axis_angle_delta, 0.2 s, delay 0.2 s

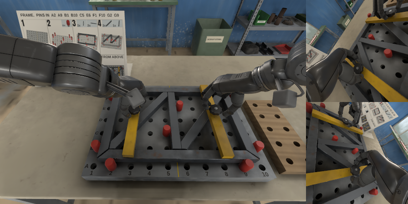R 417 -194 104, 0 0 -100, 59 80 0, 39, tips 15 19 125, 24 74 125, 6 74 126, -10 40 66, -21 39 60. L 419 57 103, 0 1 -100, -86 52 0, 39, tips 15 -20 124, 24 -74 125, 6 -74 125, -10 -40 66, -22 -39 59. Base. Head 0 41. Camera 139 -1 442, 67 0 -74, 0 -100 0

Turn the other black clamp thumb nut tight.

right position: 0.1 0.0 -0.1; rotation: 0.00 0.01 1.00 44.5; gripper: 4.0; thumb: -0.1 0.0 0.0; index: 0.0 -0.1 0.0; middle: 0.0 0.0 0.0; ring: 0.0 0.0 0.0; little: 0.0 0.0 0.0
left position: 0.2 0.0 0.0; rotation: 0.00 0.00 1.00 44.3; thumb: 0.0 0.0 0.0; index: 0.0 0.0 0.0; middle: 0.0 -0.1 0.0; ring: 0.0 0.0 0.0; little: 0.0 0.0 0.0
head: 0.1 0.0
